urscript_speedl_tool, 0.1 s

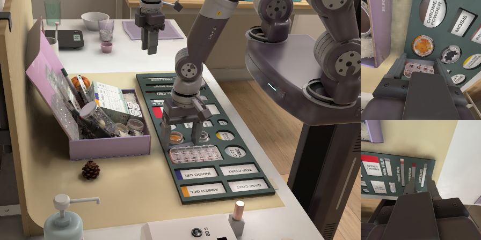R -52 545 1306, 1 100 1, -53 0 85, 30. L 57 651 947, 0 100 0, 93 0 36, 73. Base. Camera 674, 5 52 85, 100 -9 0

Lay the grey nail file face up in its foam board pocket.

speedl(in_tool([0.000, 0.000, 0.000, 0.00, 0.00, 0.00]), a=5) # right
rq_move(174) # right
speedl(in_tool([0.000, 0.000, 0.000, 0.00, 0.00, 0.00]), a=5) # left
rq_move(65) # left
set_base([0.000, 0.000, 0.00])
